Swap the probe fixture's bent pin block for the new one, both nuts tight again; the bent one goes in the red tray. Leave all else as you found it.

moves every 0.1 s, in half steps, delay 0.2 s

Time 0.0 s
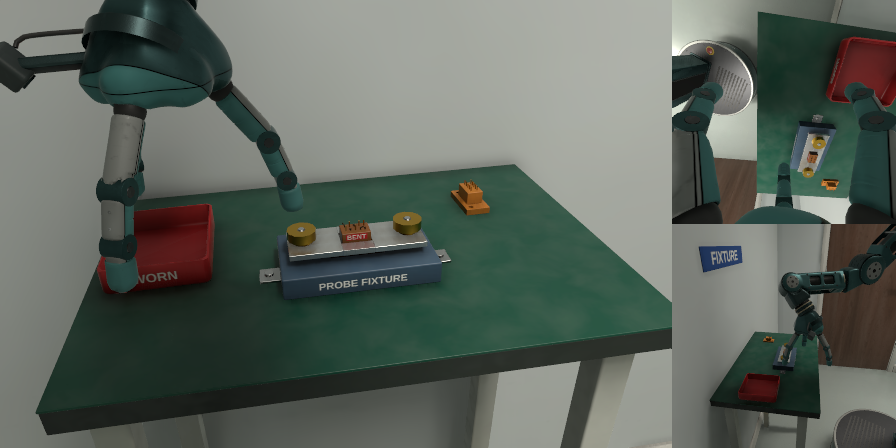C529 R468548346500600500525500597148t500416653i573542653m427542653e506479308

hold
R494500506503492499500t500506500i495497500m505497500
R487502516506480502500t500512500i490494500m510494500
R483502518509464501500t500511500i490494500m510494500
R484504513510446499500t500509500i491495500m509495500
R485504509510432499500t500506500i491495500m509495500
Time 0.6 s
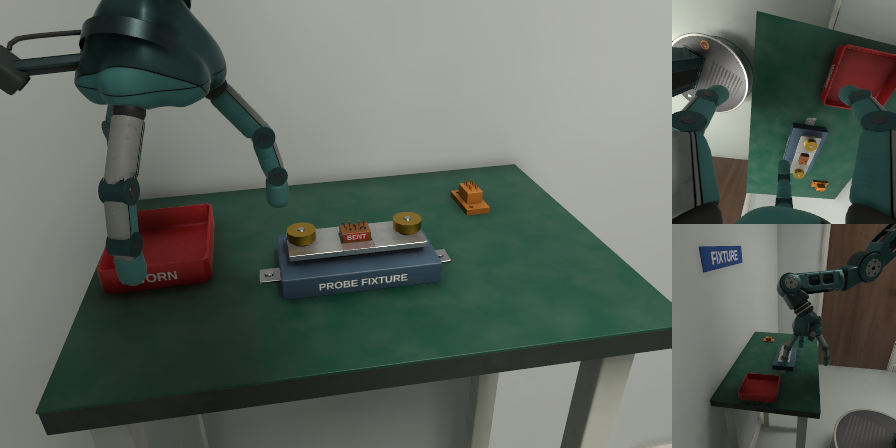C529 R466549349499600504511496599130t500427653i563537653m437537653e503476310

R487504506509420501500t500505500i491495500m509495500
R490504501506410502500t500505500i491495500m509495500
R493504496503404499500t500507500i491495500m509495500
R498504489499402497500t500508500i490494500m510494500
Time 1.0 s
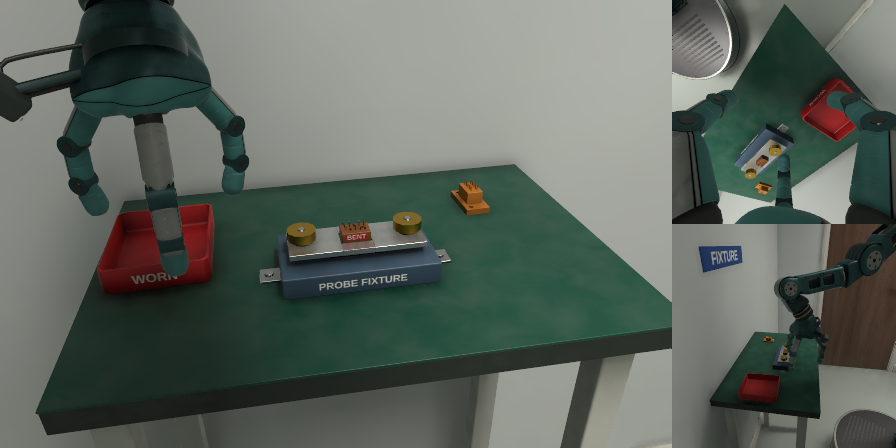C529 R463550351495599509454490588109t500434653i553531653m447531653e496471311

R501504484498402496500t500508500i490494500m510494500
R505504477497406493500t500508500i490494500m510494500
R510502473497414491500t500508500i490494500m510494500
R514502471497424491500t500508500i489494500m511494500
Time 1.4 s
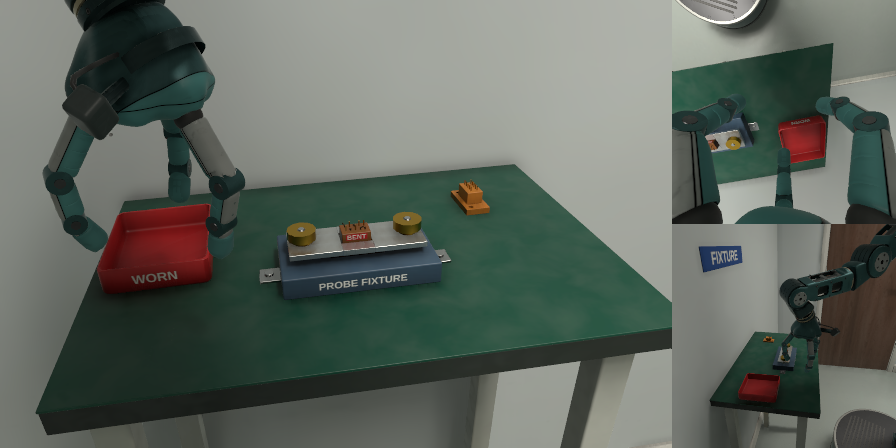C529 R463551347493600502406493535084t500444653i541524653m459524653e494474305

R515504474498434492500t500510500i489494500m511494500
R512504479500446493500t500512500i489494500m511494500
R508504484502458497500t500512500i495497500m505497500
R507502490503472499500t500513499i496498499m504498499
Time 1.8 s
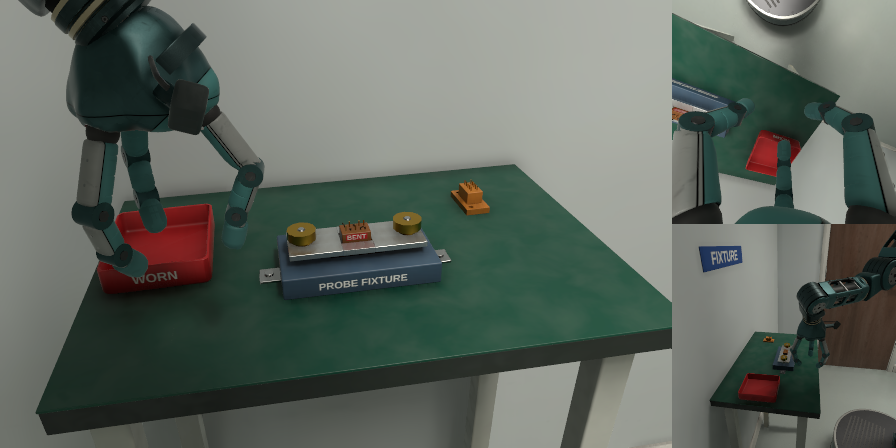C529 R466551342499600499401499485057t500457653i528516653m472516653e497483295

Rt500502499i497498499m503498499
R501500498t500513496i481489492m519489492
Rt500503500i499500500m501500500
Rt500503501
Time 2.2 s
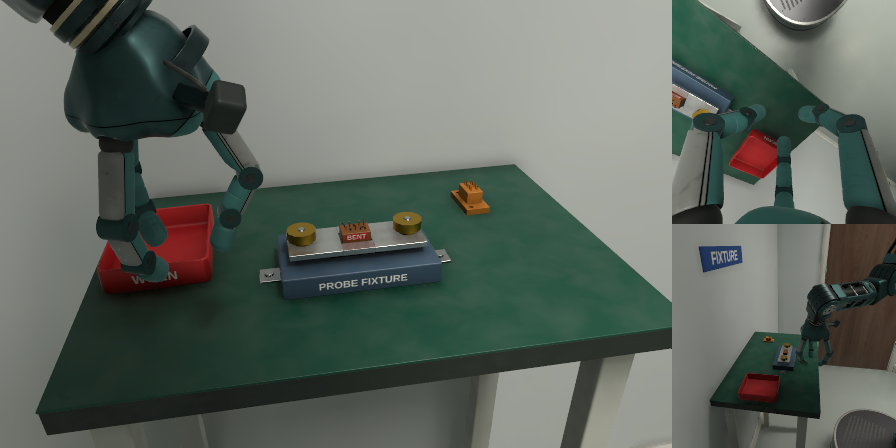C529 R467551340500600500404500473037t500468651i521512651m479512651e499486291

Rt500500502 B505500496
B518500487
Rt500501500 B534499476
R505504511498500499500 B545499469
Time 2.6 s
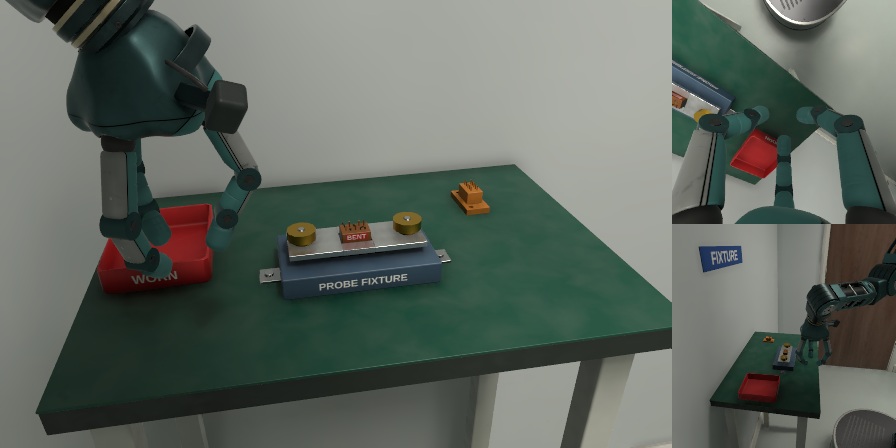C529 R468551342500600500404500474039t500471652i523514652m477513652e499486292

B548499468
B543499471
B530499478
R496494488 B513500491
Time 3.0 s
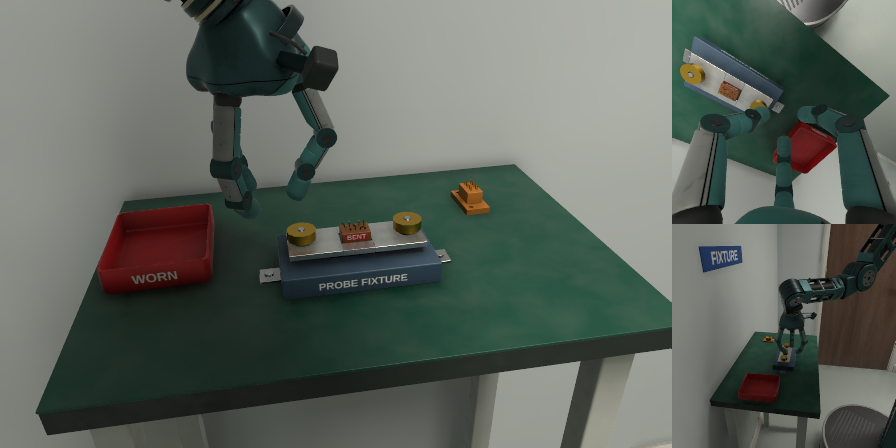C529 R486552370500600499401500483039t500472652i524514652m476514652e511486316

hold
hold
hold
hold
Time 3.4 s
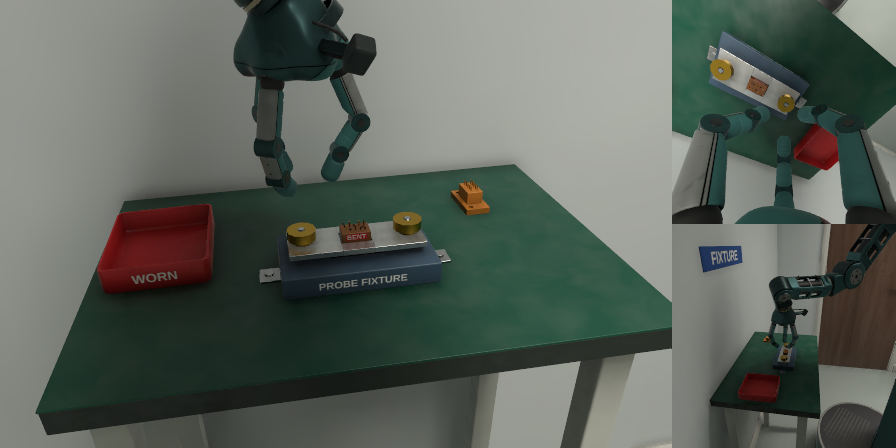C529 R488551371500600500401500485039t500472652i524514652m476514652e513486320

hold
hold
hold
hold
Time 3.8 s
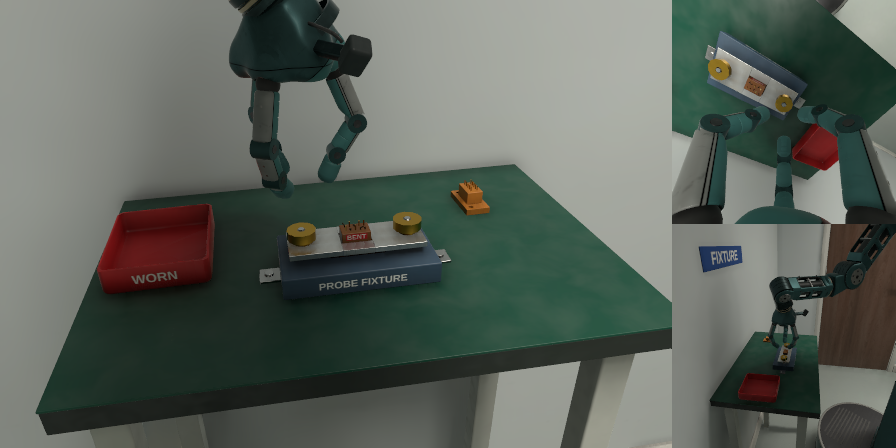C529 R488552373500600500401500485039t500472652i524514652m476514652e513486320

hold
hold
hold
hold
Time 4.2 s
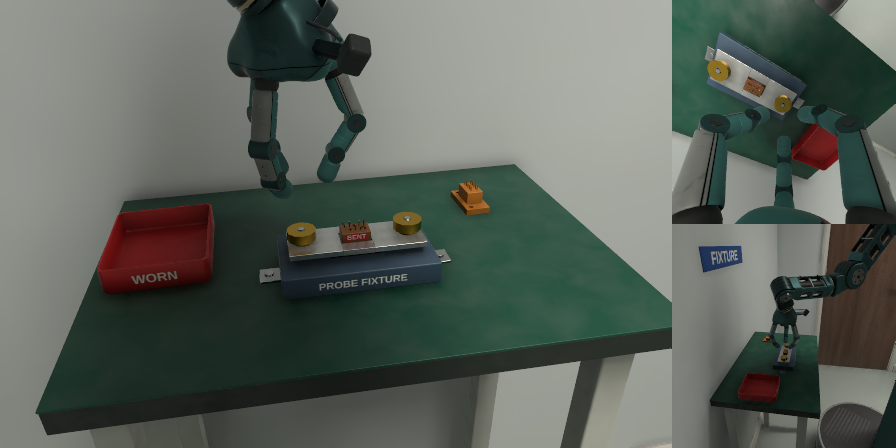C529 R488551372500600500401500485039t500472652i524514652m476514652e513486320

hold
hold
hold
hold
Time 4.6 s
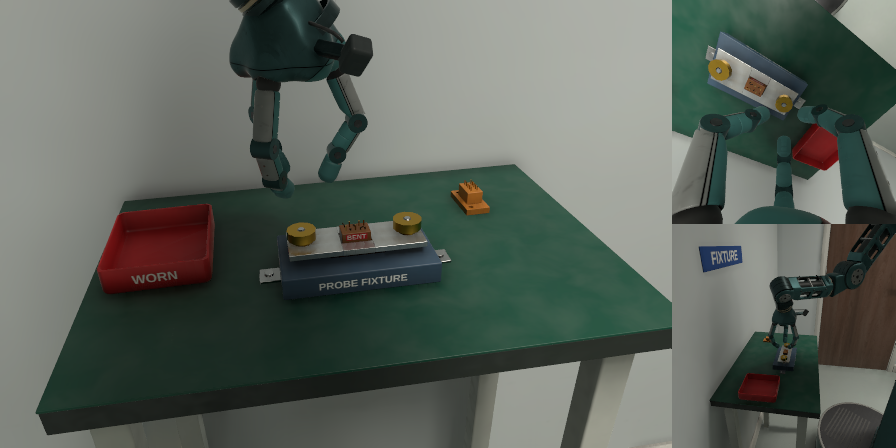C529 R488551372500600500401500485039t500472652i524514652m476514652e513486320

R502510501
R502522501
R500538500
R500552500
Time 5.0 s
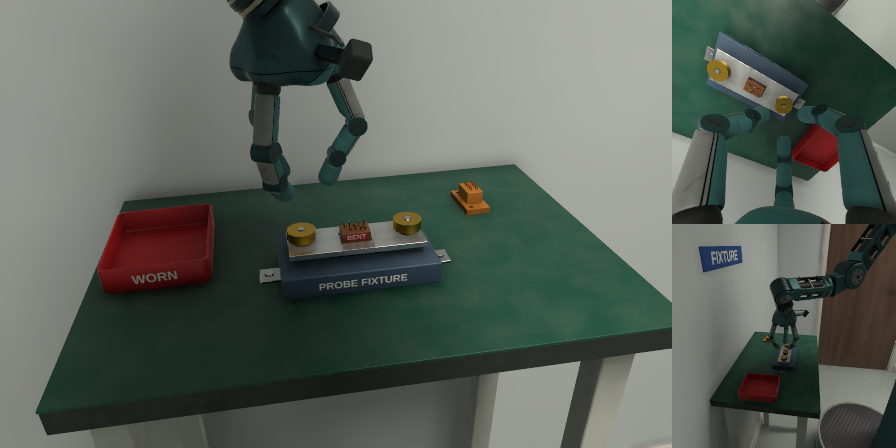C529 R488554372500600500401500485039t500472652i524514652m476514652e513486320

R499554502
R499546502t500503500i498499500m502499500
R500530500t500508500i493496500m507496500
R500516500t500512500i490494500m510494500
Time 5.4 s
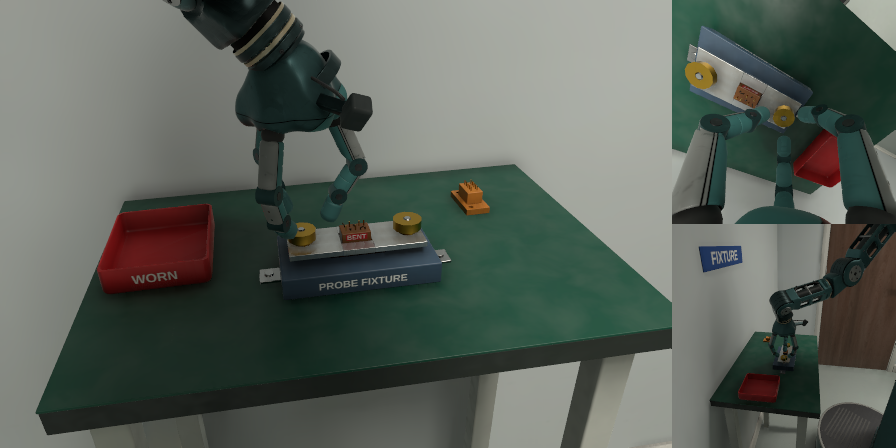C529 R488565372500600500401500485039t500473652i524514652m476514652e510482323

R500506500t500511500i490494500m510494500
Rt500504498i495497497m505497497
Rt500514491i483490488m518490488
Rt500524485i472484478m529483478
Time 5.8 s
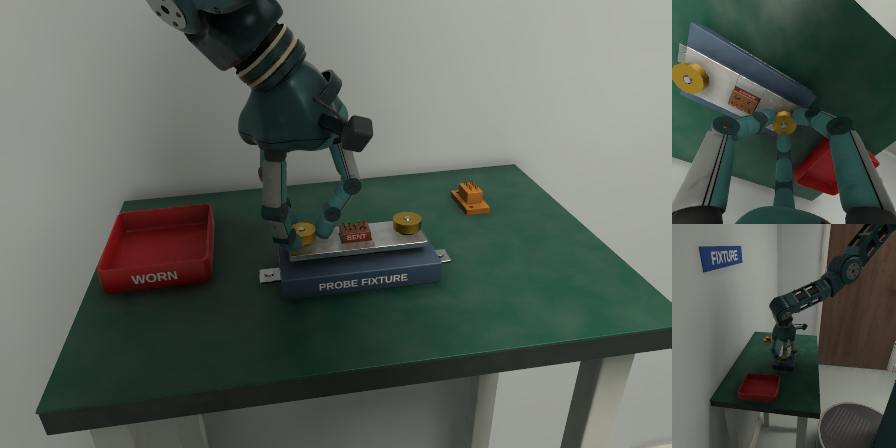C529 R488566372500600500401500485025t500479654i518510653m482511654e510481324

Rt500525485i471483478m531482477
hold
hold
R497498501499468502500t500523486i473484480m529483478
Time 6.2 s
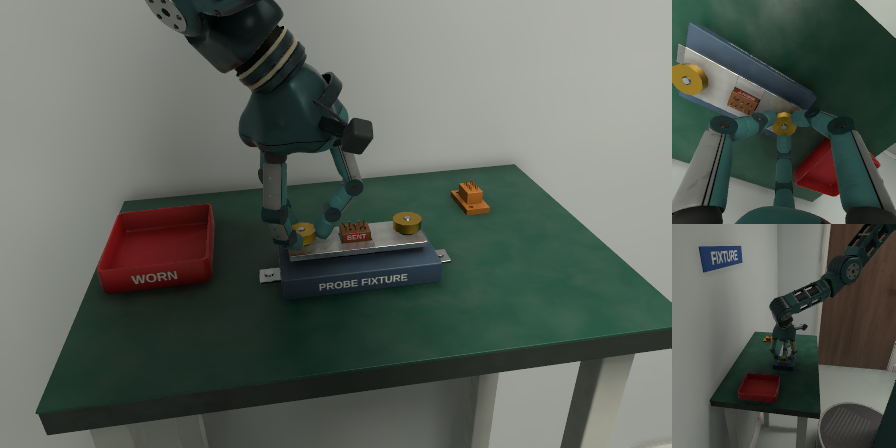C529 R489567372500600500401500485022t500481651i516509651m483510651e510481324

R497498501499434502500t500522487m529483479
R497498501502410501500
R497498501502394501500i473485481m528483480
R498498499502388501500
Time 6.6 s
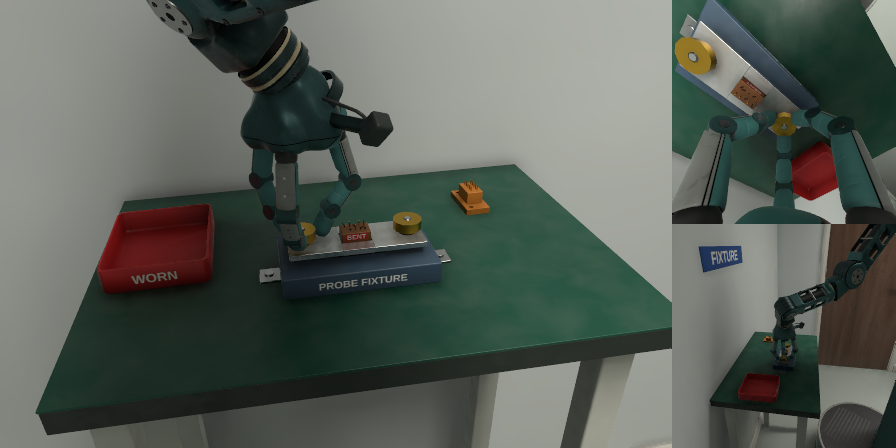C529 R489567372500600499415499447022t500481651i516509651m483510651e515488316

R498498499502388501500
R498498499500390500500
R498498499500394500500t500518491i478488486m523486485
R498498499502404501500t500507497i491495496m509494496
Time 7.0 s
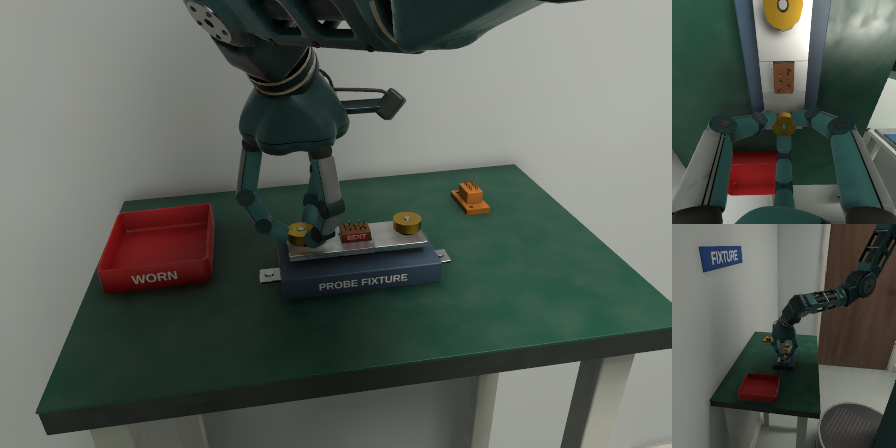C529 R488567373500600499482499402022t500481651i516509651m483510651e526496306

R498498499503422502500t500499500i499500500m499500500
R500498500502478501500t500499500i501500500
R501500498500542500500t500499500i501500500m499501500
R498500499500582500500t500498499i501501499m499501499
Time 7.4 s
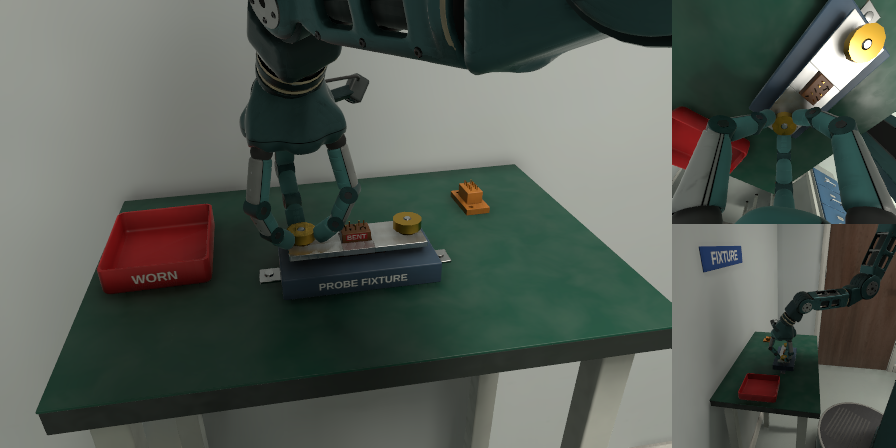C529 R488567373500600500533500406026t500479652i518510652m481511652e531498303

R498500499500598500500t500496500i504502500m496502500
R499500502500606500500t500494500i505503500m496503500
R500500500500610500500t500496501m496502501
R499498502501612498500
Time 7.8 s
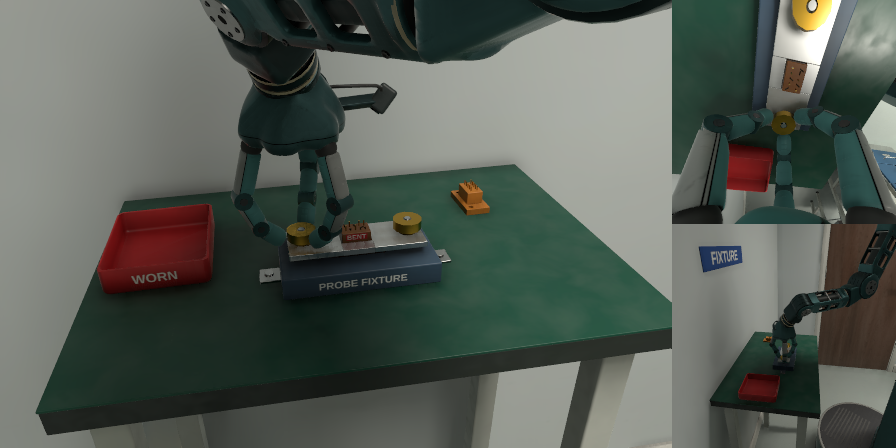C529 R488567372500600499463499407034t500474651i522512652m478513652e524495307

R499498502501610498500i500500501m500500501
R501498503500600500500t500506500i494497500m506497500
R502500501498582499500t500511500i490494500m510494500
R500500500498526499500t500511500i490494500m511494500
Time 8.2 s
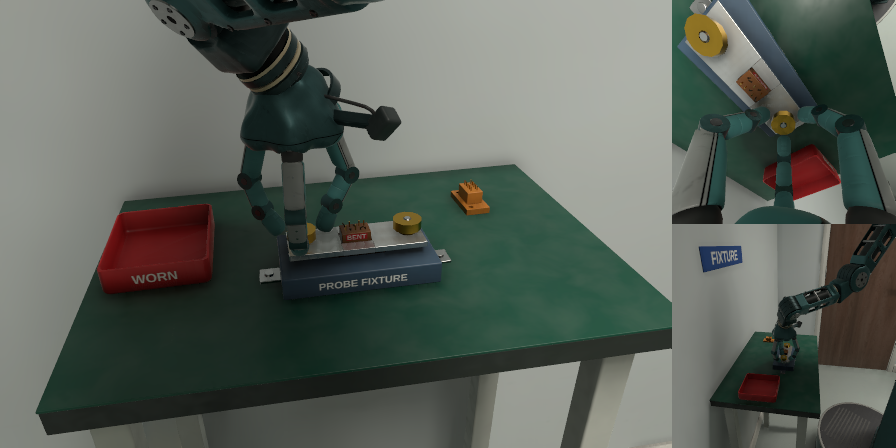C529 R488567372499600500407500463036t500474652i523513652m478513653e513486319

R500498500500462500500t500502500i498499499m503498499
R498500499499418502500t500510494i485492491m513493491
R499502497500396500500t500519488i474485481m524486482
R500500500502390501500t500523486i471483479m528484479
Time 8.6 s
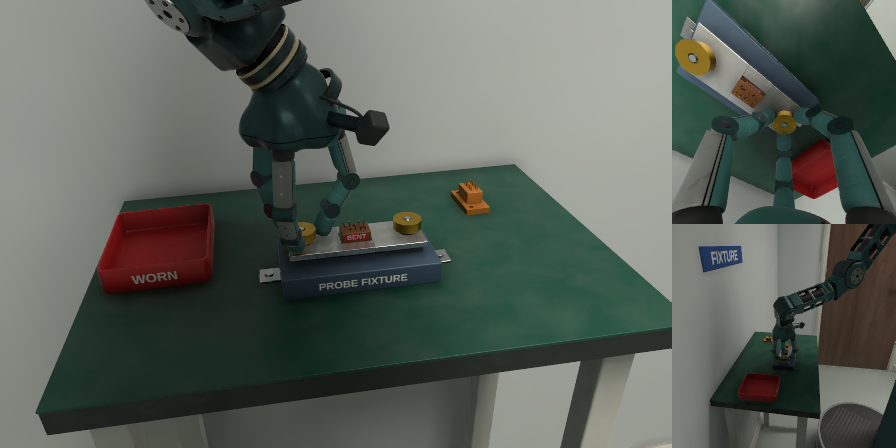C529 R488567373500600500409500458026t500479653i519511653m483510653e512485320

R500498500502388501500i472484480
R500496500502388501500
R501496498502392501500t500519490i475485483m525485483
R500496500502402501500t500509496i488493494m512493494
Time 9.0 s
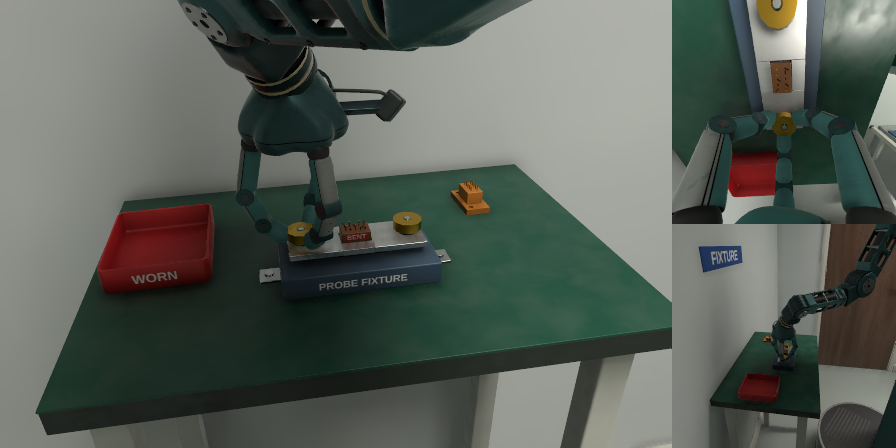C529 R488567372500600499478499402023t500480651i517510651m484509651e526496306

R500496500502416501500t500499500i500500501m501500500
R500496500502466501500i501500500m499500500
R500498500502530501500t500499500i501501500m499501500
R500500500500576500500t500499499i501501499m499501499
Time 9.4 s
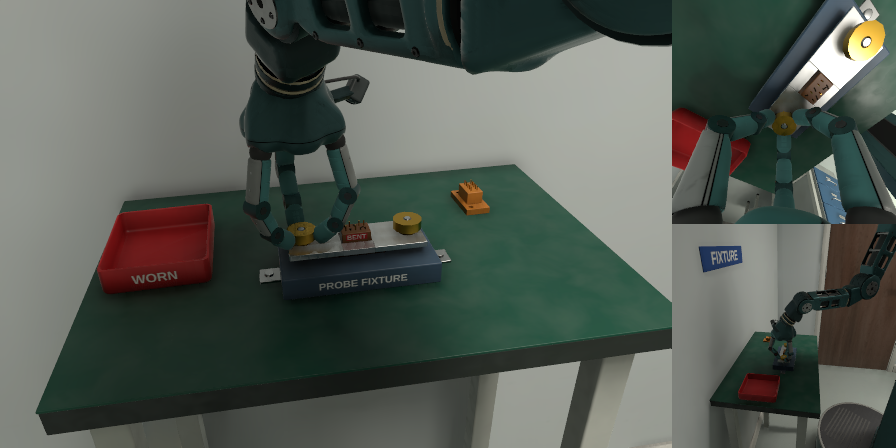C529 R488567372501600500531499405027t500478652i519511652m482510652e531498303

R500500500500598500500t500497499i503502499m497501499
R499500502500606500500t500494501i504503500m494503500
R499500502500608500500m494503500
R499500502500610500500t500497501i503502501m496502501
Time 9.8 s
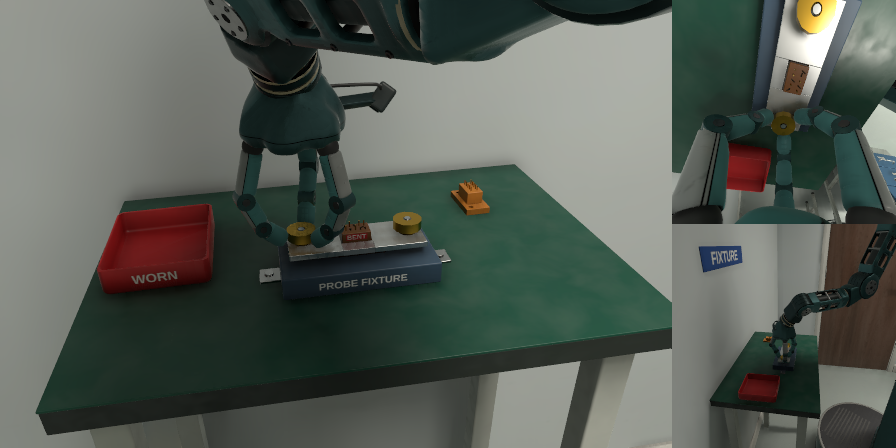C529 R488567372500600499476499403031t500476651i521512651m480512652e527497305

R498498499501612498500i501500501m499501501
R500498500501602498500t500505500i495497500m505497500
R500498500500588500500t500511500i490494500m510494500
R500500500500540500500t500511500i489494500m510494500
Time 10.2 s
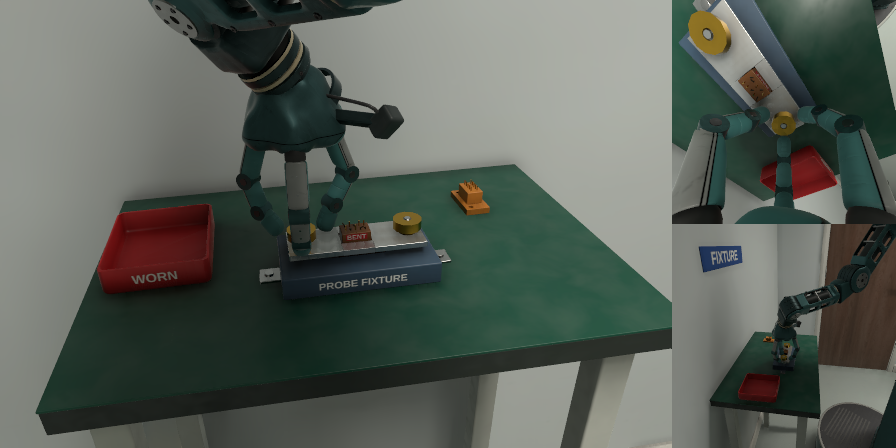C529 R488567372500600500409500459038t500473652i523513653m476514652e513486318

R500500500498474499500t500506500i499499500m505497500
R499500502499426502500t500508495i487492492m511494493
R498502499499400502500t500517490i475486483m522487485
R498500499500390500500t500523486i469482477m528484479
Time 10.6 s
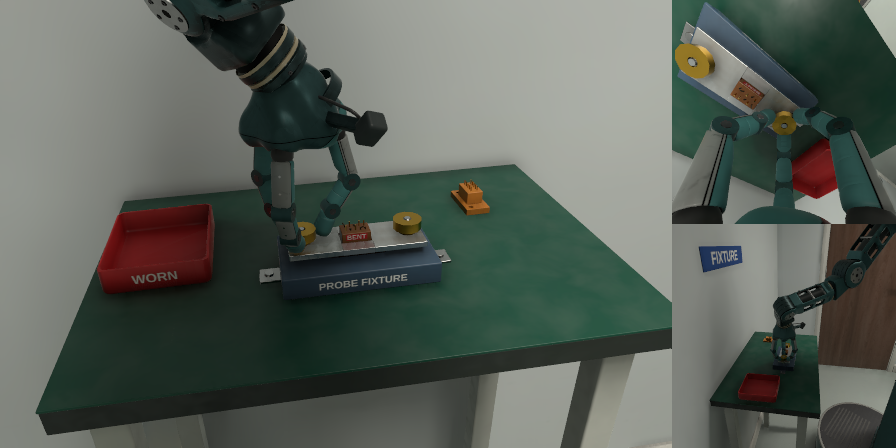C529 R488567372500600499411499454025t500480653i518510653m483510653e514487318

R500498500502388501500t500520489i473485482m525486483
R498498499502388501500t500522487i471483479m528484480
R498496499502390501500t500521488
R498496499502400501500t500511495i484491491m515491492
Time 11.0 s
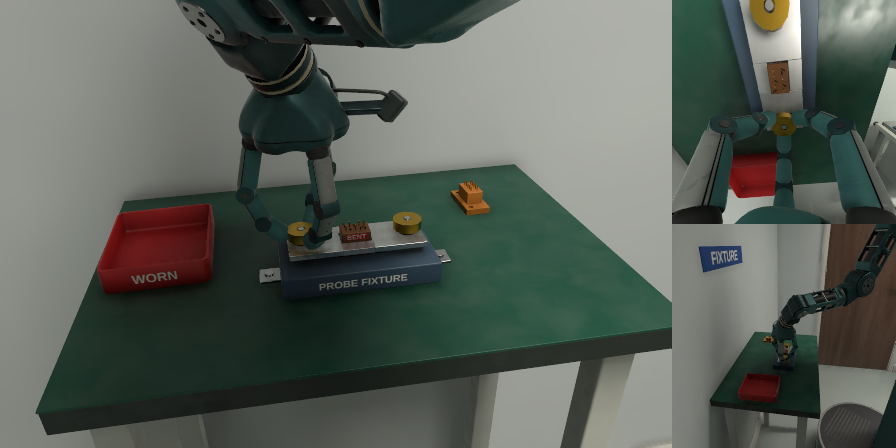C529 R488567372501600499474499403022t500481651i516510652m483510652e525496306

R498496499502412501500t500500501i500500501m500500501
Rt500499500i501500500m499500500
R500498500501518503500t500499500i501501500m499501500
R500500500501568503500t500499499i501501499m499501499
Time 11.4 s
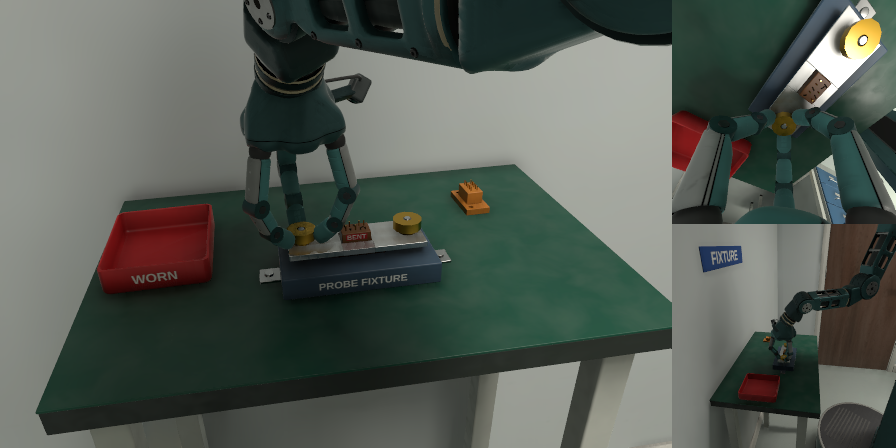C529 R488567372501600500532499405026t500479652i518511653m481511653e531498303

R498500499500594500500t500498499i502501499m498501499
R500500500500604500500t500494500i505503499m495503500
R499500502501608498500t500494500i505503500
R499500502501612498500t500496501
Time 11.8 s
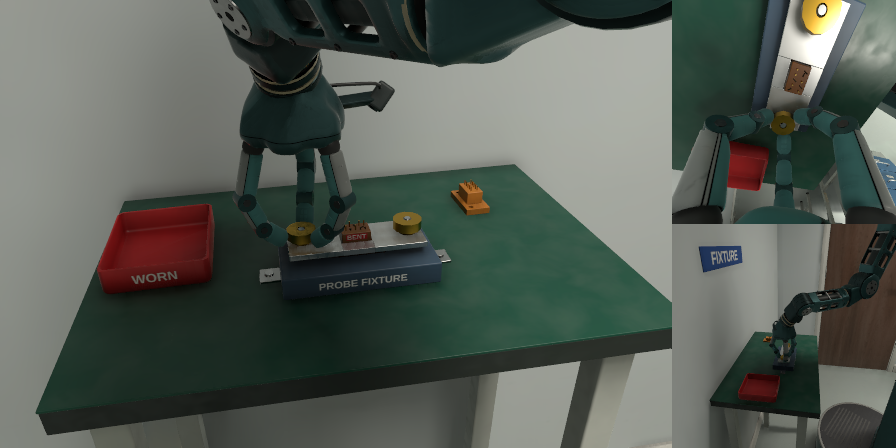C529 R488567372500600499471499404032t500475651i521512652m479512652e525496306

R499498502500612500500
R499498502500604500500t500504500i496498500m504498500
R499500502498590499500t500510500i491495500m509495500
R502500501498552499500t500511500i490494500m510494500
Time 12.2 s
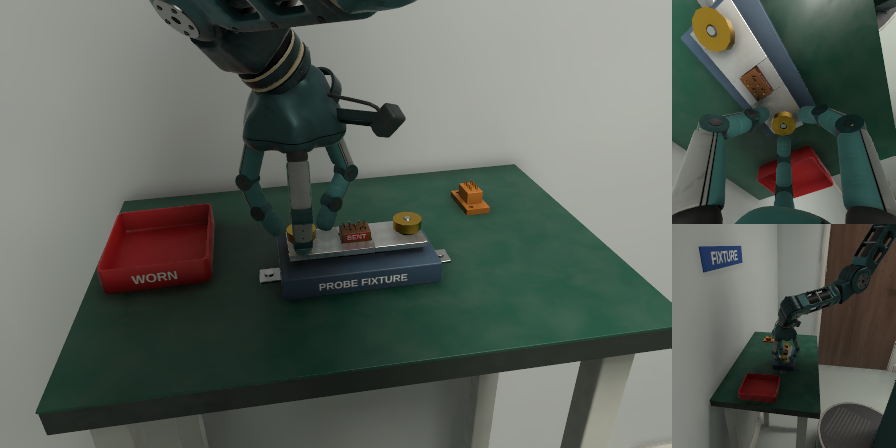C529 R488567372500600500410500456038t500472652i523514652m477513652e514487318

R500498500500488500500t500511500i491495500m509495500
R500500500500434500500t500506496i490494494m508495495
R498500499500404500500t500515490i478488485m519489486
R498502499500390500500t500523485i470483476m529484477
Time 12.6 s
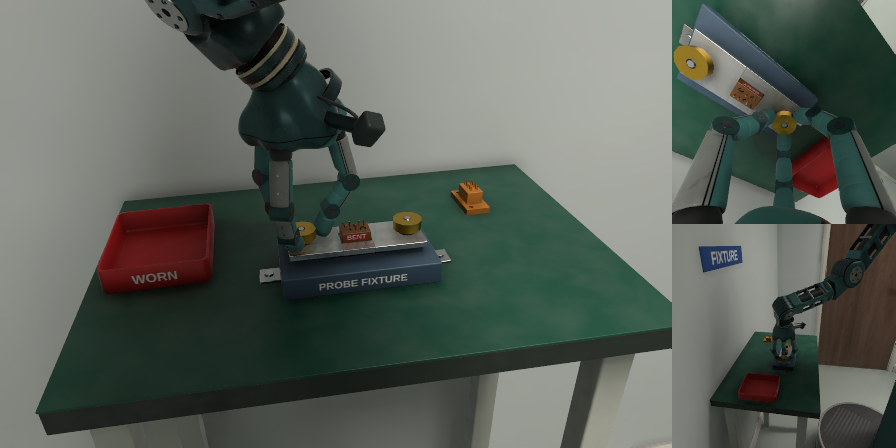C529 R488566373500600500410500457025t500480654i519511654m483510653e513486318

R500498500502386501500t500520489i474485482m525486482
R500496500501388503500t500521488i473484480m527484480
R500496500502392501500i473484481
R500496500502398501500t500513494i483490490m518490490
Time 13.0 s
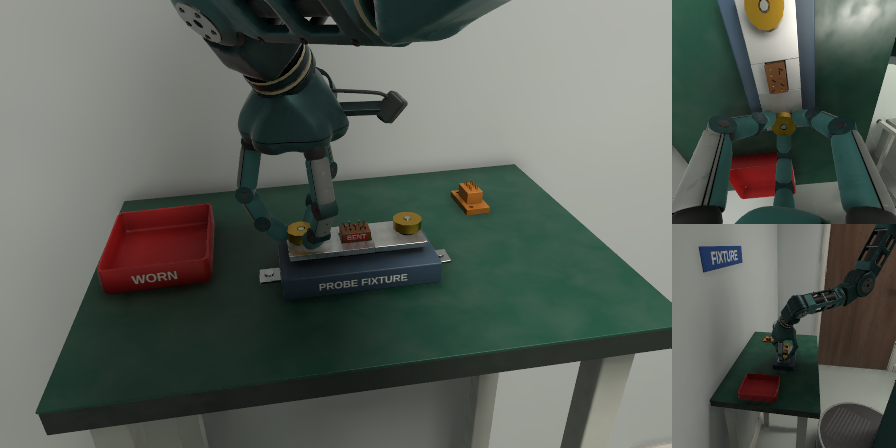C529 R488567372500600499470499404022t500480651i517510651m483510651e525496307

R500496500502408501500t500502499i497498499m503498499
R500496500502430501500t500499500i501500500m499500500
R500496500502464501500t500499500i501500500m499501500
Rt500499499i501501499m499501499
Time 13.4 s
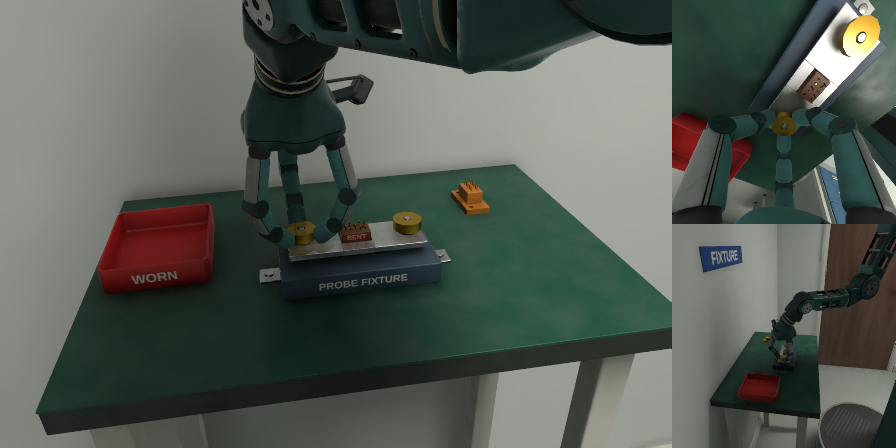C529 R488567372501600500536499407026t500479651i518511652m482510652e531498303

R500500500t500498499i501501499m499501499
Rt500495500i504502500m495503500
Rt500495502i505503501
R500500500500512500500i504502501m496502501
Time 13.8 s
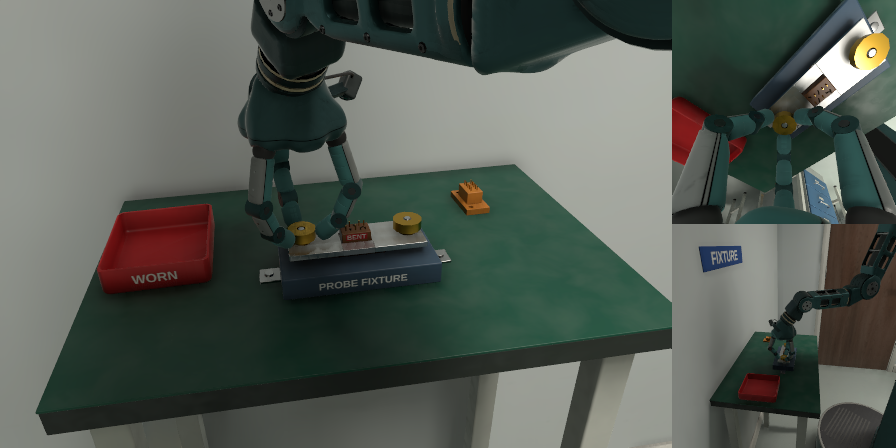C529 R488566372500600500540500408029t500477651i520512651m481511651e532498302

R501500498500542500500t500498501
R501500498500570500500
R500500500500590500500
R499500502500602500500
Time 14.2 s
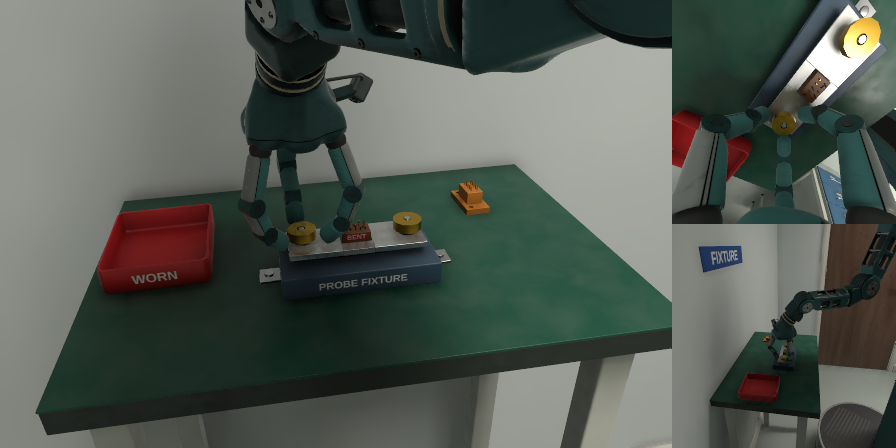C529 R488566372500600500512500401039t500472653i524514652m476514652e530498303

R497500501500608500500
R497500501500610500500
R499500502500612500500
R499500502500608500500t500504500i497498500m503498500
